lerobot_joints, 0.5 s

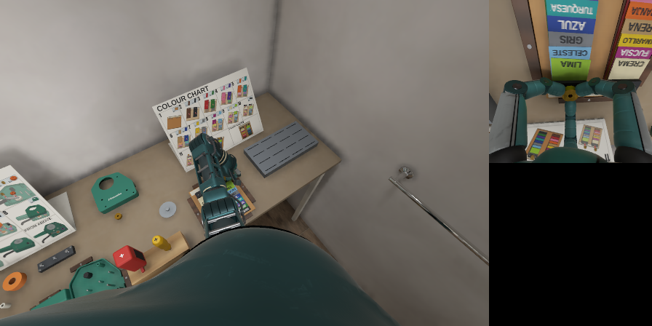R joints -27 31 58 -33 -96 -79, 510 165 34, -2 10 -99, -25 96 10, 20, tips 0 -18 135, 15 9 135, -16 9 135. Torso joints 810. Base. Head 9 57. Camera 99 11 831, 53 8 -84, 15 -99 0
{"j1.pos": -26.7, "j2.pos": 30.9, "j3.pos": 58.3, "j4.pos": -33.5, "j5.pos": -96.1, "j6.pos": -79.1, "grip.pos": 13, "thumb_x.pos": 0.0, "thumb_y.pos": -18.2, "thumb_z.pos": 135.4, "index_x.pos": 15.1, "index_y.pos": 8.7, "index_z.pos": 135.3, "middle_x.pos": -16.1, "middle_y.pos": 9.3, "middle_z.pos": 135.4, "t1.pos": 809.5, "forward.pos": 0.0, "left.pos": 0.0, "turn_left.pos": 0.0, "pan.pos": 8.9, "tilt.pos": 57.3}

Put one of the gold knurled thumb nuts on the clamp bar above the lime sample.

{"j1.pos": -22.2, "j2.pos": 43.2, "j3.pos": 34.8, "j4.pos": -8.3, "j5.pos": -111.4, "j6.pos": -14.3, "grip.pos": 3, "thumb_x.pos": 0.0, "thumb_y.pos": -15.2, "thumb_z.pos": 133.7, "index_x.pos": 12.0, "index_y.pos": 4.5, "index_z.pos": 132.9, "middle_x.pos": -12.8, "middle_y.pos": 4.9, "middle_z.pos": 133.0, "t1.pos": 809.4, "forward.pos": 0.0, "left.pos": 0.0, "turn_left.pos": 0.0, "pan.pos": 8.7, "tilt.pos": 57.3}
